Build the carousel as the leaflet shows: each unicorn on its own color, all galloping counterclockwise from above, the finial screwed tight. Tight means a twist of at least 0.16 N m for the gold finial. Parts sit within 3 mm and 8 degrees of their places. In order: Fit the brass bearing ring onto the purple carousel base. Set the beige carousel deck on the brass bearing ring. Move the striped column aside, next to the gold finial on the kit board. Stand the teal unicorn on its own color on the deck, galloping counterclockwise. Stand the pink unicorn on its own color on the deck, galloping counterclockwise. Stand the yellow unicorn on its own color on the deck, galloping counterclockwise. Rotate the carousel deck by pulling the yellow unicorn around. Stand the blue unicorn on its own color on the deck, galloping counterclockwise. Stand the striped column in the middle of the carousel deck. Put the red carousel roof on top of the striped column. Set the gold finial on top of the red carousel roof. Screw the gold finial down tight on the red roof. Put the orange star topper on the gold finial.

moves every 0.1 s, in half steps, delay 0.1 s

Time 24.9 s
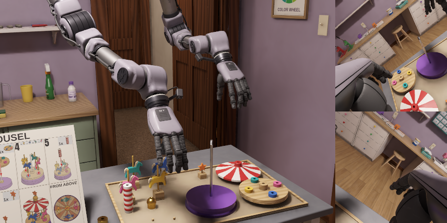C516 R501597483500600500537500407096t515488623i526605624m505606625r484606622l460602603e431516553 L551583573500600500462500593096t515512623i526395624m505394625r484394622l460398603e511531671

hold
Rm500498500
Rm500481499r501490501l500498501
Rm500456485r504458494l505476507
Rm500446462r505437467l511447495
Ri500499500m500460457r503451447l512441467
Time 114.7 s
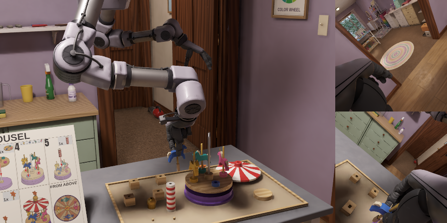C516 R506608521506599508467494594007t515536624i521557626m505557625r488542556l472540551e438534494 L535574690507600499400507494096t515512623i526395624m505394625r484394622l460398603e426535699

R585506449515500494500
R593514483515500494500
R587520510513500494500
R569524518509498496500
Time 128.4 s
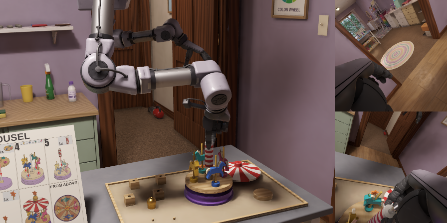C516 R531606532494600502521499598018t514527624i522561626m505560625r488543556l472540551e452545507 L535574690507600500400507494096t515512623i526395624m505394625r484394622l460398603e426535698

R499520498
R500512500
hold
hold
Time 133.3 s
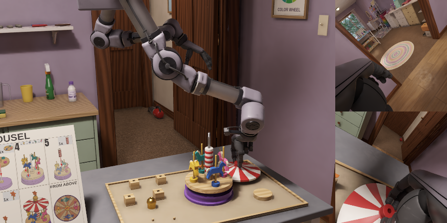C516 R560636563500600500495500600022t515528625i522566625m505564625r489540566l473538559e499544546 L535574690507600500400507494096t515512623i526395624m505394625r484394622l460398603e426535698

Ri500495500m500501500
Rt501507499i500498499m500498499r500500499l500500499
Rt501516496i500495498m500494497r500500497l500500497
Rt501516496m500493497
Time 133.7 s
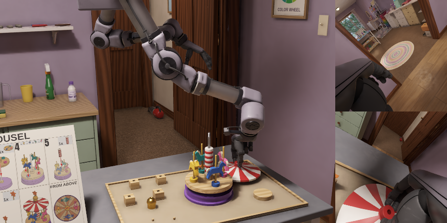C516 R560636563500600500495500600020t515527624i522563625m505561625r489540565l473538559e499544546 L535574690507600500400507494096t515512623i526395624m505394625r484394622l460398603e426535698

Ri500494498r500500497l500500498
Ri499493498m500493497r500500497l500500498
Rl500500498
Rr500500497l500500498
hold
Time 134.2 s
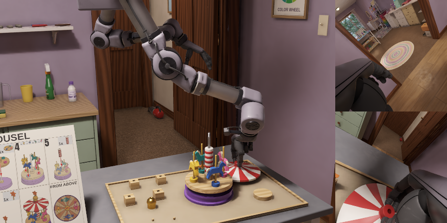C516 R560636563500600500495500600018t515528624i522563625m505561625r489540561l473538555e499544546 L535574690507600500400507494096t515512623i526395624m505394625r484394622l460398603e426535698

Rr500501497l500501498
hold
hold
R500486500r500501499l500501498
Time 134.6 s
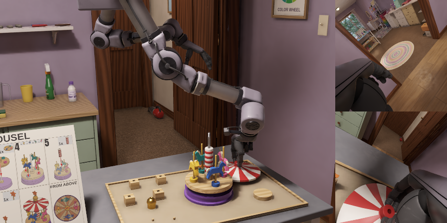C516 R560636563500600500495500600018t515528624i522563625m505561625r488541557l473539553e499544546 L535574690507600500400507494096t515512623i526395624m505394625r484394622l460398603e426535698

R500470500
R501452497
R501436493t501515496r500501499l500501499
R499422487t502517496i499492498m500492497
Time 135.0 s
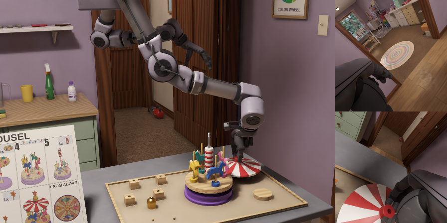C516 R560630563500600500495500600018t515528624i522563625m505561625r488542557l472540551e494546546 L535574690507600500400507494096t515512623i526395624m505394625r484394622l460398603e426535699

R497410484t502519494i499491497m500491496
R495402478t502519494i499490497m500490496
R488396473
R477398467
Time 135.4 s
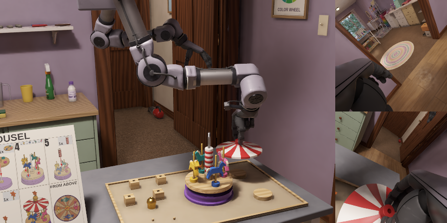C516 R560611560500600499495501600018t515529624i522563625m505561625r488543556l472540550e486549544 L535574690507600500400507494096t515512623i526395624m505394625r484394622l460398603e426535699

R466402463
R455414457503498501500
R442424447
R429442439
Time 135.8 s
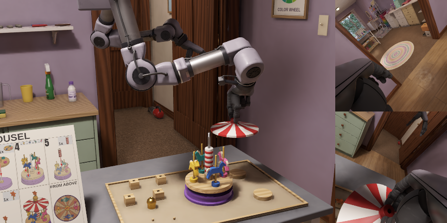C516 R553590552501600500494500600018t515529624i522563625m505561625r488543556l472540550e478551534 L535574690507600500400507494096t515512623i526395624m505394625r484394622l460398603e426535699

R424458437
R428480436
R437500436501500502500
R457516453
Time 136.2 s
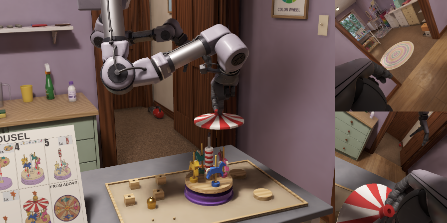C516 R537581539501600500494500600018t515529624i522563625m505561625r488543556l472540550e463546509 L535574690507600499400507494096t515512623i526395624m505394625r484394622l460398603e426535699

R474522470
R489516485
R497504493
hold
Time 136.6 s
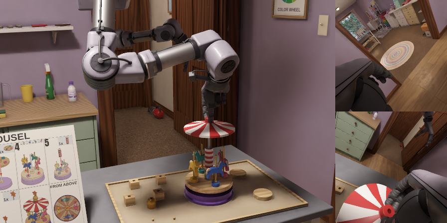C516 R530585531500600500494500600018t515529624i522563625m505561625r488543556l472540550e456539497 L535574690507600500400507494096t515512623i526395624m505394625r484394622l460398603e426535699

hold
R500500500
R500504500501498502500
R500508500
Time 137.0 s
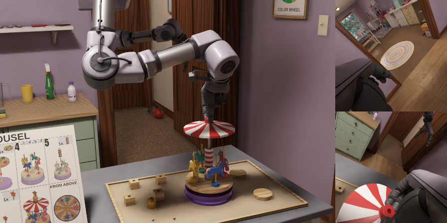C516 R530585531500600500494500600018t515529624i522563625m505561625r488543556l472540550e456539497 L535574690507600500400507494096t515512623i526395624m505394625r484394622l460398603e426535698

R502510499
R500512500
R500512500
R500510500
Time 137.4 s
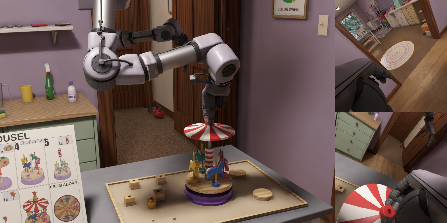C516 R531587531499600501493499600018t515529624i522563625m505561625r488543556l472540550e456540499 L535574690507600500400507494096t515512623i526395624m505394625r484394622l460398603e426535698

R500508500
R500508500
R500506500
hold
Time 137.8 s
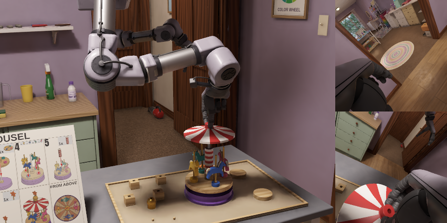C516 R531589531499600500493500600018t515529624i522563625m505561625r488543556l472540550e456541500 L535574690507600500400507494096t515512623i526395624m505394625r484394622l460398603e426535698

hold
R500514500
R500528500
R500536500
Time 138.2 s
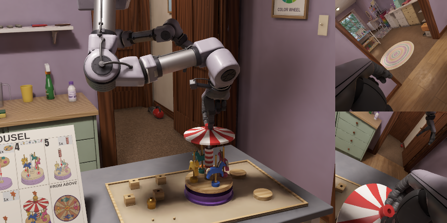C516 R531591531499600500493500600018t515529624i522563625m505561625r488543556l472540550e456542501 L535574690507600500400507494096t515512623i526395624m505394625r484394622l460398603e426535698

R500536500
R500530500
R500522500
hold
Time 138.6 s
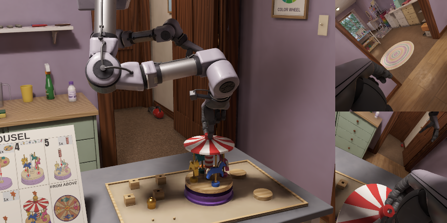C516 R530598531499600501493499600018t515529624i522563625m505561625r488543556l472540550e456544506 L535574690507600500400507494096t515512623i526395624m505394625r484394622l460398603e426535698

R500502500
hold
R500500500
Rt501514496i499492498m500492497
R500502500t500505499i500497499m500497499
Rt500499500i500501500m500501500
R500502500
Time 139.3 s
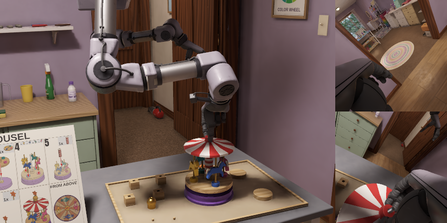C516 R531600531499600500493499600019t515528624i522563625m505561625r488543556l472540550e456545507 L535574690507600500400507494096t515512623i526395624m505394625r484394622l460398603e426535698

Ri500501500m500501500
Rt500499500i500501500m500501500
Rt500497500i500503500m500503500
Rt500493500i501507500m500509500r500499503l500499502
Rt500491500i501509500m500512500r500499505l501498505
Rt500492500i501508500m500510500r500499505l501498506
